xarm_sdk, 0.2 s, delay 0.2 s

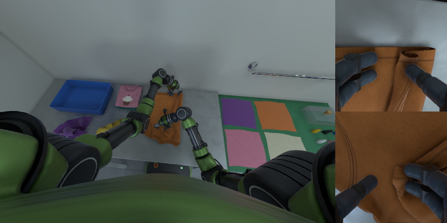R 367 73 33, 0 29 -96, 30 -91 -28, 32, tips 0 -25 146, 12 24 146, -12 24 147. L 662 -7 26, 8 -21 -98, -3 -98 21, 32, tips 0 25 145, 12 -24 147, -12 -24 146. Base. Head 5 62. Camera 98 6 784, 46 4 -88, 9 -100 0
right.set_servo_cartesian([367.3, 72.5, 32.7, -163.8, -5.0, 16.5])
right.set_gripper_position(216)
right.move_thumb(0.0, -25.2, 145.7)
right.move_index(11.5, 23.9, 146.5)
right.move_middle(-11.5, 24.0, 146.6)
left.set_servo_cartesian([662.1, -7.2, 25.9, 168.1, -4.7, -0.6])
left.set_gripper_position(218)
left.move_thumb(0.0, 25.0, 145.4)
left.move_index(11.5, -24.4, 146.6)
left.move_middle(-11.5, -24.4, 146.2)
base.move(0.0, 0.0, 0.0)
head.move(5.1, 62.0)

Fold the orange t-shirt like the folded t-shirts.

right.set_servo_cartesian([367.0, 72.3, 41.1, -163.8, -5.1, 16.5])
right.set_gripper_position(203)
right.move_thumb(0.0, -24.2, 145.7)
right.move_index(11.5, 22.9, 146.5)
right.move_middle(-11.5, 23.0, 146.6)
left.set_servo_cartesian([662.9, -6.4, 34.3, 168.1, -4.7, -0.6])
left.set_gripper_position(82)
left.move_thumb(0.0, 13.6, 141.4)
left.move_index(11.5, -15.0, 143.6)
left.move_middle(-11.5, -16.3, 144.2)
base.move(0.2, 0.1, 0.0)
